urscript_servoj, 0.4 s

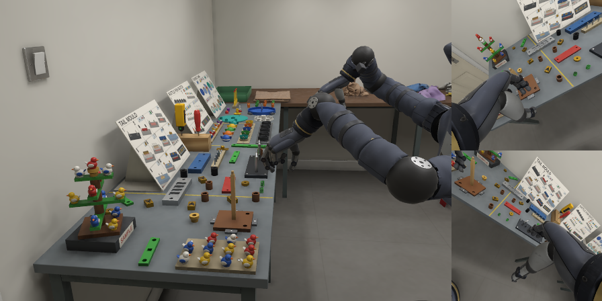R joints 116 53 -76 118 87 -98 64, 459 -196 1061, 0 0 -100, 100 0 0, 96, tips 15 -12 123, 21 106 124, 4 106 125, -13 107 122, -28 104 102. L joints 96 39 -75 96 71 -81 61, 608 126 975, -1 -19 -98, -100 -1 1, 39, tips 15 -19 124, 24 -73 125, 6 -74 125, -10 -41 66, -21 -39 60. Torso joints 530. Base. Camera 562 1189 1374, 19 -93 -31, -98 -18 -3
servoj([2.0317, 0.9293, -1.3186, 2.0647, 1.5221, -1.7141, 1.1176]) # right
rq_move(0) # right
set_thumb([0.015, -0.012, 0.123]) # right
set_index([0.021, 0.106, 0.124]) # right
set_middle([0.004, 0.106, 0.125]) # right
set_ring([-0.013, 0.107, 0.122]) # right
set_little([-0.028, 0.104, 0.102]) # right
servoj([1.6802, 0.6804, -1.3083, 1.6780, 1.2371, -1.4107, 1.0701]) # left
rq_move(151) # left
set_thumb([0.015, -0.019, 0.124]) # left
set_index([0.024, -0.073, 0.125]) # left
set_middle([0.006, -0.074, 0.125]) # left
set_ring([-0.010, -0.041, 0.066]) # left
set_little([-0.021, -0.039, 0.060]) # left
set_torso([0.530])
set_base([0.000, 0.000, 0.0000])

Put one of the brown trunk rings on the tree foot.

servoj([2.0320, 0.9292, -1.3182, 2.0636, 1.5231, -1.7143, 1.1170]) # right
servoj([1.5793, 0.5077, -1.3365, 1.4919, 1.1408, -1.2426, 1.1342]) # left
rq_move(193) # left
set_thumb([0.016, -0.027, 0.123]) # left
set_index([0.024, -0.069, 0.124]) # left
set_middle([0.006, -0.070, 0.124]) # left
set_ring([-0.010, -0.041, 0.064]) # left
set_little([-0.021, -0.039, 0.059]) # left
